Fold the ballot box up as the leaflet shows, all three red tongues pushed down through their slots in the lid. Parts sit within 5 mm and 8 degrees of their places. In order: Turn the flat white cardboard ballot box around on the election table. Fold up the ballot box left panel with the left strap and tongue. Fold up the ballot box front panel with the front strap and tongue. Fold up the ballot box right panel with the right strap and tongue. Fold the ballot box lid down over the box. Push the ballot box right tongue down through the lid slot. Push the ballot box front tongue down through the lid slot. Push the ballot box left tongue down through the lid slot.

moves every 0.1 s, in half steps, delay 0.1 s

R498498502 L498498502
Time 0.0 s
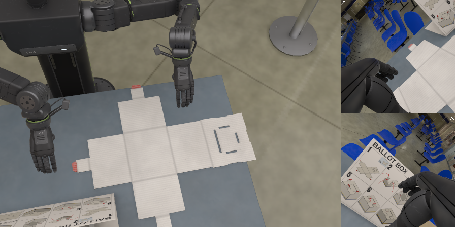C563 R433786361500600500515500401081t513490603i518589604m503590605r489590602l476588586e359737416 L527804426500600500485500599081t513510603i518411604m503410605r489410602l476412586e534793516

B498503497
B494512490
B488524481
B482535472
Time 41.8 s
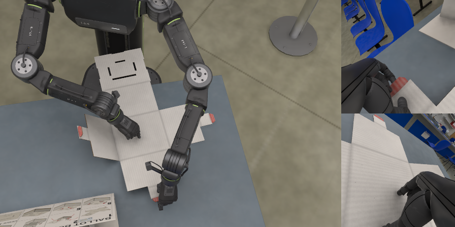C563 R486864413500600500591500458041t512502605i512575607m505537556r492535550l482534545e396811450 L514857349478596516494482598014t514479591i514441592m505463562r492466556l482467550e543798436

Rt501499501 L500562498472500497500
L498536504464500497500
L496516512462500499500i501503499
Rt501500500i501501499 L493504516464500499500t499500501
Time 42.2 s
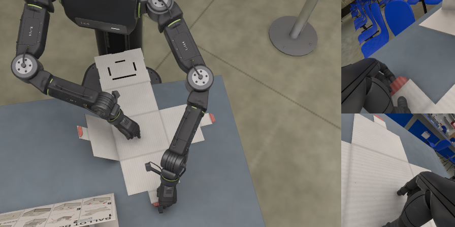C563 R486864414499600500591501458041t512503606i512575607m505537557r492535550l482534545e396811450 L514867348480598498494500600014t515478589i514440592m505464563r492466556l482467550e548804439

Rt501504500i501497500m500500499r500500499 L491502520468500499500
Rt501507500i501493500m500500498r500500498l500501499 L491500522i500506498
Ri501494500 L491500522494500502500t500503502
Rt501505501i501496500m500500498r500501498l500501498 L493502520514500503500t500503502i501509498
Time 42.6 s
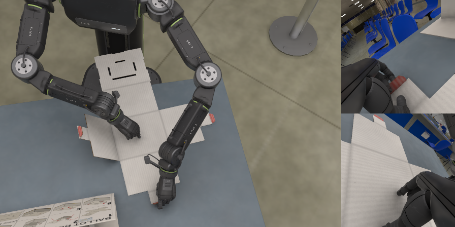C563 R486864413500600500591500458041t512502605i512575607m505537555r492535549l482534545e396811450 L513867350481597485494514599014t514477590i513438592m505464562r492466556l482467550e553805443

Rt501504501i501498500m500501498 L493504516530500501500t500503501e483480483
Rt501503501i500499500 L494508512538500501500i501508498
L496510508538502501500t500500499
Rt501505501i501497500 L496508506528502503500t500499499i501508497
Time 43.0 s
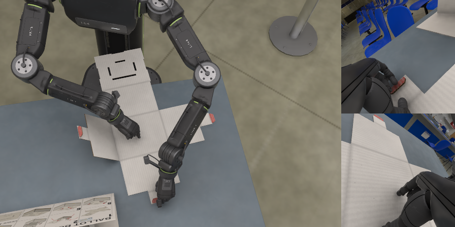C563 R486864413500600500591500458041t512503606i512574607m505538553r492536548l482535543e396811450 L512867353479598502493496600013t514480591i515445590m505464562r492466556l482467550e550802441

Rt501508500i501494500 L496504502520502501500i500503500
Rt501511500i501491500
Rt501514500i501488500 L496504502506500500500i500500502
Rt501512501i501490500r499500499 Li499499502
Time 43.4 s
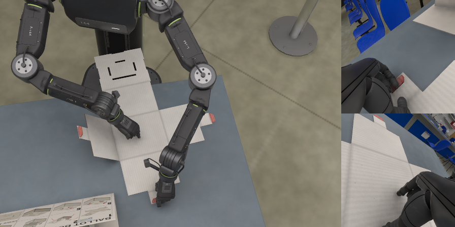C563 R486864414500600500591500458040t512503606i512573608m505538553r492536548l482535543e396811450 L512867353479597511494488599011t514479590i515447589m505464562r492466556l482467550e548802439

Rt501510501i501493500 Li499498502
Rt501508501i501495500 Li499497502
Ri501495500 Li499496503
Rt501510501i501493500 Li499496503
Rt501512500i501491499 Li499495503
Rt501513500i501490500 L500492508500500498500t500505500i498489503
Rt502515500i502487500 L507466518498502498500t499510500i497481502
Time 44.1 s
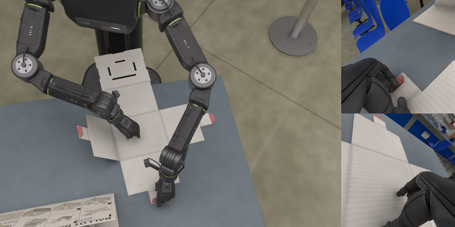C563 R486863414500600500591500458040t511504606i512574607m505538553r491536547l482535543e396811450 L512867354478597510494488599012t514479590i515446590m505464562r492466556l482467550e548802439

Rt501511500i501489500 L527448533500502496500t498509501i497480502
Rt501506500i501494500 L554446548506504494500t499506500i498486499
Rt501502500i500498500 L570468557514506493500i500495499
Rt501500500i500501500 L574498559518506493500i500501499
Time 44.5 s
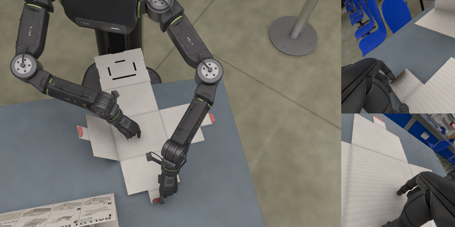C563 R486863414501600500591499458040t512504606i513575607m505538553r491536547l482535543e396811450 L517860359481598511495488599033t513489591i512424592m505464562r492466556l482467550e558797445

Rt501498500i500502500m500500501r500500501l500499501 L558524550518506493500i501506500
Rt501497500i500504500m500499502r500499502l501499502 L533544535516504495500i501507500e510504508
Rt501496500m500499503r500499503l501499503 L509544526512504496500i501506500
Rt501495500i500506499m500499504r500499503 L495530530
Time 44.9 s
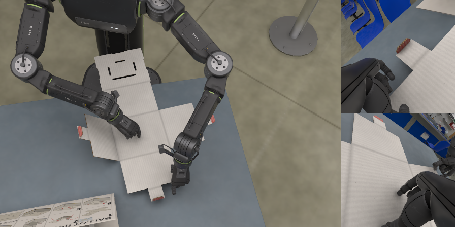C563 R486863414501600500591499458040t512503606i512575607m505537555r491535549l482534544e396811450 L526863368485597521497478598030t513490591i513430591m505464562r492466556l482467550e561797448

Rr500499503l500499502 L491500534502500500500
Rt501500500i501500500m500500502 L491466532496500500500
Rt501505500i501494500m500501500r500500499 L493436528492500504500
Rt501513500i501487500m500501498l500501499 L491418532488502506500
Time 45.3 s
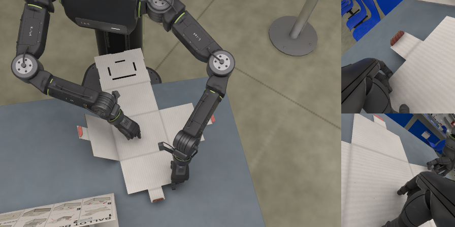C563 R486864413500600500591501458041t512502606i512576607m505536558r491534552l482533547e396811450 L526863372486597521497478598031t513490591i513429592m505463563r492466556l482467550e566795451

Rt501515500i501485500r500500498l501501498 L488412542488502510500
Rt501513501i501489500m500500498r500501498 L486412555486504509500i500504499
Rt501511501i501492500m500500498r500501498l500501498 L481420567488504512500i500505499m500500499
Rt501509501i501494500m500500498r500501498 L479428577488504512500i501506499
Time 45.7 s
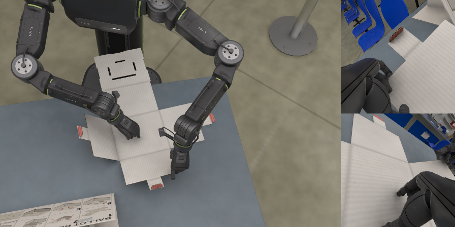C563 R486864413500600500591500458040t512502606i512573608m505537556r491535549l482534545e396811450 L524848379482597513499486599031t513490591i512428592m505463563r492466556l482467550e573791460

Ri501495500m500500498r500501498l500501498 L477440585491504514500i501507499
Rt501511501i501493500 L474452593498504512500i501508498
Rt501512500i501491499 L472466599502504512500i501509498
Rt501513500i501490499 L472480603504504512500
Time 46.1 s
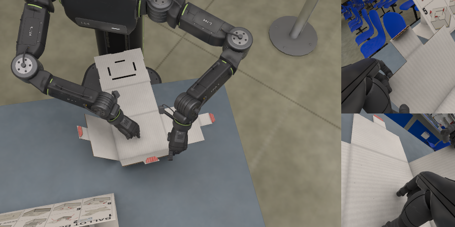C563 R486864413500600500591500458040t512503606i512573608m505537553r491536547l482535543e396811450 L520837393476597508502492600031t513490591i512428592m505464561r492466556l482467550e580788472

Rt501515500i501487499 L472494599504504512500i501509498
Rt501510500i501490500m500501499 L477506589m500500502
Rt501506501i501494501 L481508567
Rt501502500i501498500 L488506540
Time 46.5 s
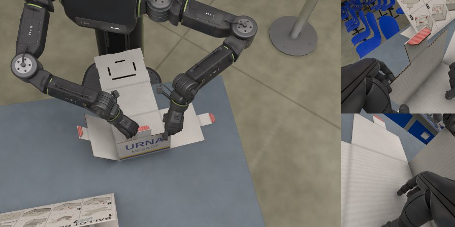C563 R486863414500600500591500458040t512503606i512575607m505538553r491536547l482535543e396811450 L515836409471595509504492600027t513490591i513436590m505464562r492466556l482467550e584787481

Rt501500500i501501500m500500501 Li500501500
Rt501498500i501503500m500499502r500500501l500499501
Rt501497500i500504500m500499503r500499502l501499502 Li500499501
Rt500496499i500505499m500499503r500499503l501499503 Li500498501
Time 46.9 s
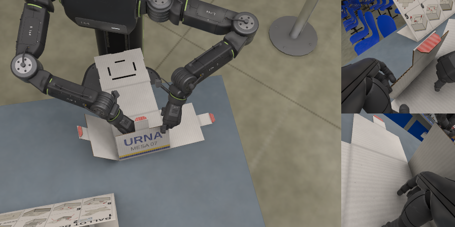C563 R486863414501600500591499458040t512503606i513575607m505538554r492536548l482535543e396811450 L515837412470595510504491600027t513490591i514436590m505464563r492466556l482467550e584787482

Rt500495499i500506499m500499503r500499503l501499503
Rm500500503r500499503 Li499498500
Rt501494499m500500503l500500502 L498502498
Ri501507499r500500502l500500502 Li499499500
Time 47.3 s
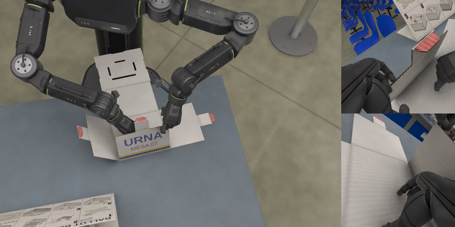C563 R486863414501600500591499458040t512503605i512575607m505537558r492534552l482533547e395811450 L514836412470595510504491600029t513490591i513433591m505464563r492466556l482467550e584787482

Rm500500502r500500502
Ri500507499 L498502500i500499501
hold
Rm500500501l500500501
Rr500500501 Li500501500
L498496496
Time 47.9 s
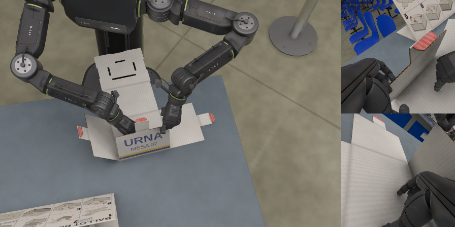C563 R486863414501600500591499458040t512503605i512575607m505537561r492534554l482533549e395811450 L514837412470595510504491600030t513490591i513431592m505464563r492466556l482467550e584787482

L503468484
L509442472498502500500t500498500
L527448477494514498500t501492500i500499500
L543476488488526494500t500494500i500502499m500500499
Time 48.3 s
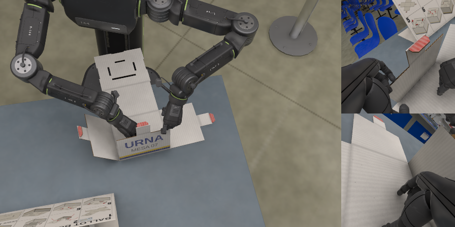C563 R486863414501600500591499458040t512503605i512575607m505537561r492534555l482533549e395811450 L515831410470595509505492600028t513488591i513431592m505464563r492466556l482467550e584787481

L556502498484534489500t500496499i501506498m500500498r500500498l500500498
L562512500482538487500t500502500i500502500m500499500r500501500l500500499
L562516500482540487500t501500500i500504501m500500501
L562518500482540487500i500504501m500500501r500500501l500500501
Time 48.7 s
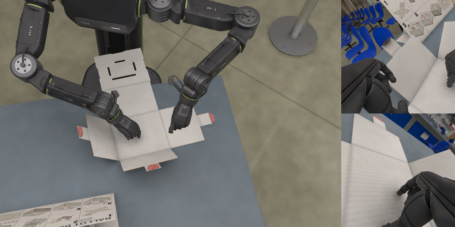C563 R486863414501600500591499458040t512503605i512575607m505537561r492534555l482533549e395811450 L526831409478597506527500596023t513484590i513435591m505463562r492467555l482467549e586785489

L562522502482540487500t500498500
L560528502482540487500t500497500i501505500
Re502510504 L556534502482540487500e503506526
L554540502482538487500t500497500
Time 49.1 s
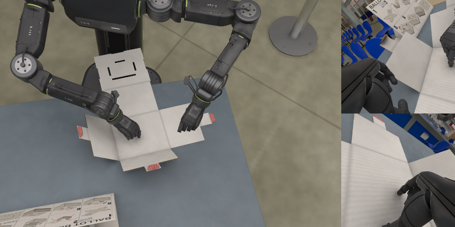C563 R486863414501600500591499458040t512503605i512575607m505537561r492534555l482533549e395811450 L536835409486599500549507587016t514481590i514441592m505463563r492466556l482467550e587785495

L550548502482540487500i500502499
L548554502484540487500t501492497i502510496m500500498r500500498l500500498
L546562502484540487500t501500500i500501500m500500499r499500500l501500500
L544566502482540487500t500497499i500502500
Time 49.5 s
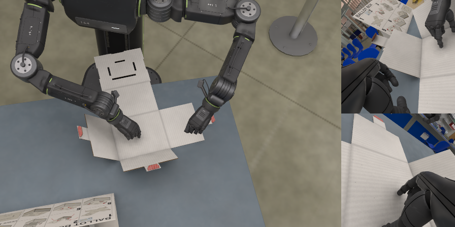C563 R486863414501600500591499458040t512503605i512575607m505537561r492534555l482533549e395811450 L544842410491599494566510575008t514476589i515447589m505463562r492466555l482467549e587786497

L542570502482540487500t500503501i499495502m500500501r500500501l500500501
L542572502482540487500t500502501
L542572502482540487500
L540572502482538487500
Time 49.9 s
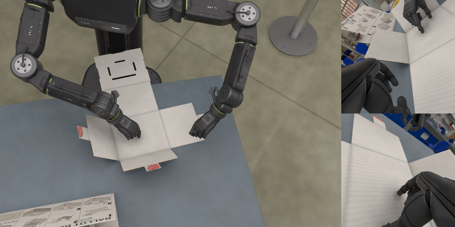C563 R486863414501600500591499458040t512503605i512575607m505537561r492534555l482533549e395811450 L551854410495599486582512557012t514478590i515443591m505464562r492466556l482467550e587787495

L526568501486526489500
L510564498492514494500
L494550498
L486534495
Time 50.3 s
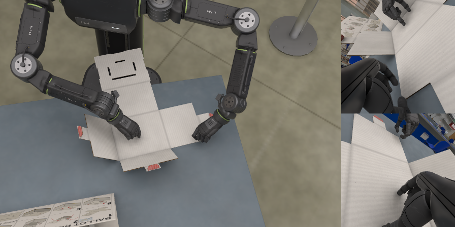C563 R486863414501600500591499458040t512503605i512575607m505537561r492534555l482533549e395811450 L555866410498598479590511543013t514479591i514443591m505463562r492466556l482467550e586789489

L478516493
L476504493
L478498493
L482492493
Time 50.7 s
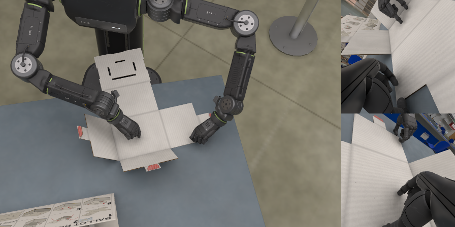C563 R486863414501600499591499458041t511503605i512575607m505537561r492534555l482533549e395811450 L553867410498598479590511543015t513481591i515443591m505463562r492466556l482467550e586789488

L484480493
L484468493t502496498
L482452495
L478440495t503493496
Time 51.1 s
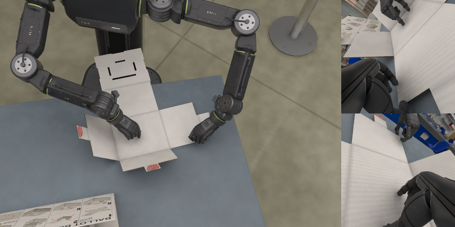C563 R486863414501600499591499458041t511502605i512575607m505537561r492534555l482533549e395811450 L552864409498598479590511543018t513484593i514443591m505463562r492466556l482467550e586789489

L470432493t503491495
L462426489
L451424486t504489494
L441424484t505489494
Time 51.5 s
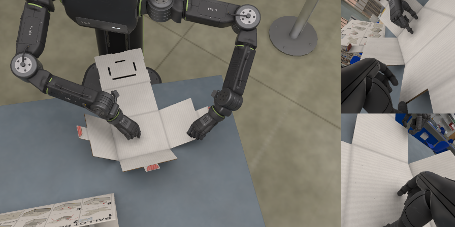C563 R486864414501600499591499458041t511502605i511574607m505537561r492534555l482533549e395811450 L549853408498598479590511543018t511484592i514443591m505463562r492466556l482467550e586787492

L429430481t506488494
L429440481
L466456491
L520472507t506494500
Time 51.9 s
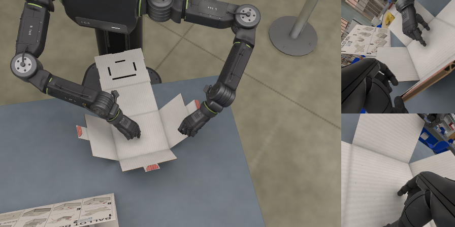C563 R486864414501600499591499458041t512502605i512575607m505537561r492534555l482533549e395811450 L539839405498598479590511543010t514475585i514443591m505463562r492466556l482467550e586786490

L571482531498494504500t505497501e508500560
Re502506502 L598488552496490504500t499504504e509504588
L601500570494486506500t497506504e506506608
L591514582494484504500e499506616
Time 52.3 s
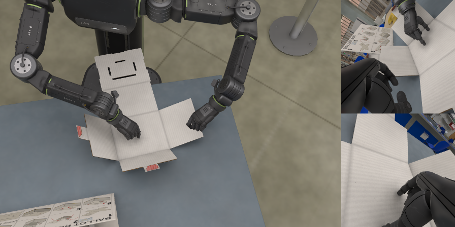C563 R486864414501600499591499458041t512502605i512575607m505537561r492534555l482533549e395811450 L552837412497597477588513546010t516476589i514443591m505463562r492466556l482467550e587787502

L570536595494484504500t498503502e491504618
L548548598496484502500e486504612
Re502512504 L525540571498488502500e487506580
L511522538
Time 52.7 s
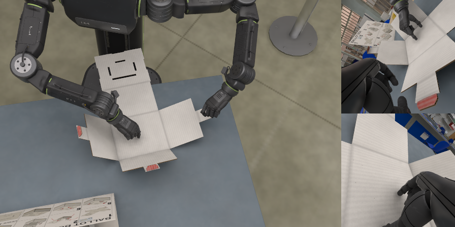C563 R486864414501600499591499458041t512502605i512575607m505537561r492534555l482533549e395811450 L562843427498596473583517553013t515478591i514443591m505463562r492466556l482467550e586787517

L502508510
hold
hold
hold
hold
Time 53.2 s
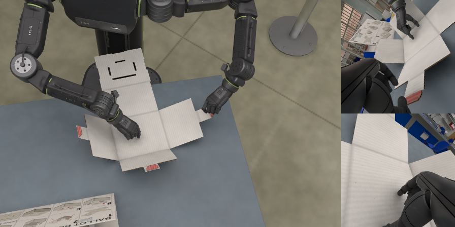C563 R486864414501600499591499458041t511502605i511575607m505537561r492534555l482533549e395811450 L562844430498596474582517555013t514478591i514443591m505463562r492466556l482467550e585788523

hold
L500500498
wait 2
L510530498498500504500
L518556501496502506500
L516562501496502506500
L504548498
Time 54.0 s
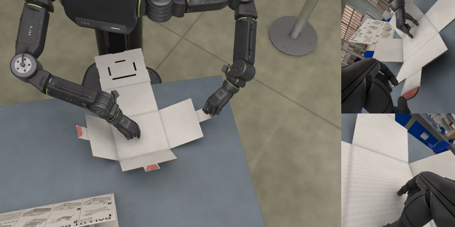C563 R486864414501600499591499458041t511502605i511575607m505537561r492534555l482533549e395811450 L564849430495596472582519554013t514478591i514443591m505463562r492466556l482467550e585790522

L490534496
L482532493
L488550496502500496500
L498568498506500490500
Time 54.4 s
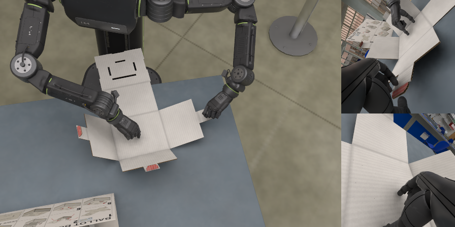C563 R486864414501600499591499458041t511502605i511575607m505537561r492534555l482533549e395811450 L563855429495596471582521553013t514478591i514443591m505463562r492466556l482467550e585792520

L504570500513500480500
L502556498519500473500t500500499
L494534498521500469500
L488514496521500467500i499500501
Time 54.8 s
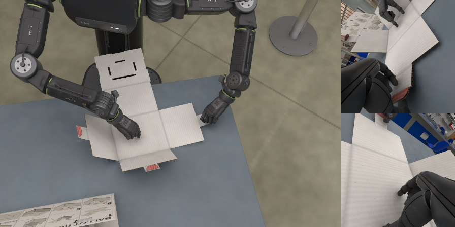C563 R486864414501600499591499458041t511502605i511575607m505537561r492534555l482533549e395811450 L564866430505598479584508554014t515480591i514442591m505463562r492466556l482467550e587789512

L482504495519500469500t499499499
L480500493517500473500
L478500493i499497503
L478500493504500494500t500498498
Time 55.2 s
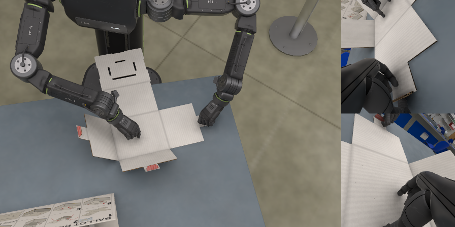C563 R486864414501600499591499458041t511502605i511575607m505537561r492534555l482533549e395811450 L563867429520597488583490554013t514480591i515446590m505463562r492466556l482467550e587785508

L480502493494500512500t500498498i499494504
L482504493485500525500i498493504
L486508493481500531500t501496497
L492510496481498529500i499495502
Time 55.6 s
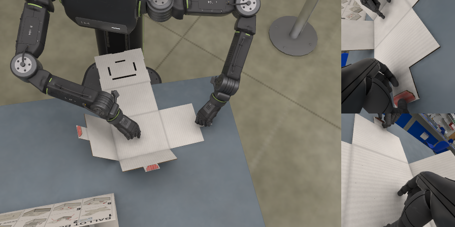C563 R486864414501600499591499458041t511502605i511575607m505537561r492534555l482533549e395811450 L559867429514598485584496554013t513479590i514443592m505463562r492466556l482467550e587786508

L498510496485498521500i499495502
L498508498489500516500t501500501
L498508496494500508500
Li499497501
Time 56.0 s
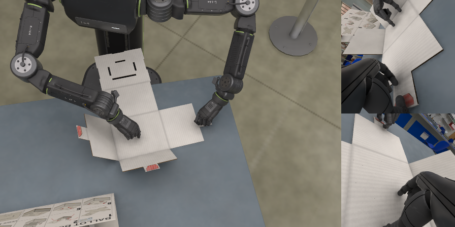C563 R486864414501600499591499458041t511502605i511575607m505537561r492534555l482533549e395811450 L558867428502597477583511554012t513477588i514440593m505463562r492466556l482467550e587789511

Lt502502503i500499500
Li500500499
Lt502503504i500502499
Li500503499
